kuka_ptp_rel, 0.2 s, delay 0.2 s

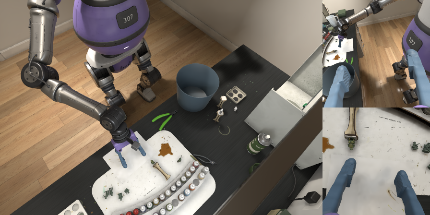R joints 51 41 -57 72 -137 60 36, 664 -364 53, 51 -6 -86, -12 -99 0, 71. L joints 52 53 -19 111 -51 89 -31, 388 199 432, -14 -87 -46, -99 10 13, 100. Torso joints 238. Camera 899 -431 862, -37 33 -87, 65 76 1

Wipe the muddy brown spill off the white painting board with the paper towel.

R: PTP_REL {A1 -0.57, A2 -0.77, A3 -0.24, A4 -1.64, A5 -0.37, A6 -1.47, A7 -0.24}
